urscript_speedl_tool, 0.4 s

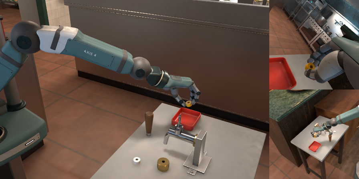R 193 525 842, 37 93 3, 92 -37 7, 15, tips 15 31 124, 24 60 126, 6 62 125. Camera 1490, 0 49 87, 100 1 0

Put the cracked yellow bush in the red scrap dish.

speedl(in_tool([0.089, -0.004, 0.125, 0.04, 0.04, -0.12]), a=5)
rq_move(254)
set_thumb([0.000, 0.000, 0.000])
set_index([0.000, 0.000, 0.000])
set_middle([0.000, 0.000, 0.000])
